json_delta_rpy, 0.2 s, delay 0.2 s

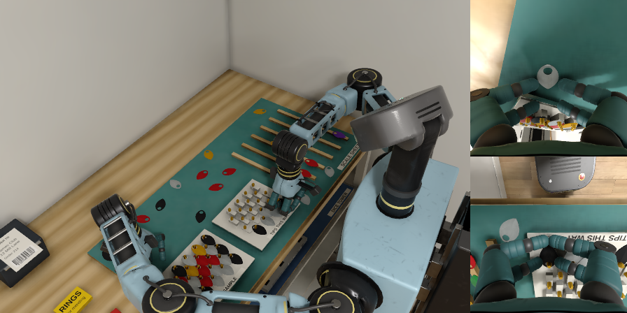R 324 -152 18, -3 0 -100, 10 99 0, 0, tips 19 -7 108, 19 7 108, -19 16 109, -19 -16 109. L 521 176 10, -30 -14 -94, 41 -91 0, 23, tips 19 19 108, 19 -20 108, -19 -20 109, -19 20 109. Base. Camera 6 647 1023, 37 -62 -69, -87 -50 -2

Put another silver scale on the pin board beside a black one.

{"right": {"position": {"x": -0.3, "y": -0.5, "z": 1.4}, "grip": 0.16, "thumb": {"thumb_x": 0.0, "thumb_y": -11.0, "thumb_z": 1.2}, "index": {"index_x": 0.0, "index_y": 11.1, "index_z": 1.3}, "middle": {"middle_x": 0.0, "middle_y": 6.0, "middle_z": 1.2}, "ring": {"ring_x": 0.0, "ring_y": -6.4, "ring_z": 0.9}}, "left": {"grip": 0.13, "thumb": {"thumb_x": 0.0, "thumb_y": -1.6, "thumb_z": 0.0}, "middle": {"middle_x": 0.0, "middle_y": 1.4, "middle_z": 0.0}, "ring": {"ring_x": 0.0, "ring_y": -1.7, "ring_z": 0.3}}}
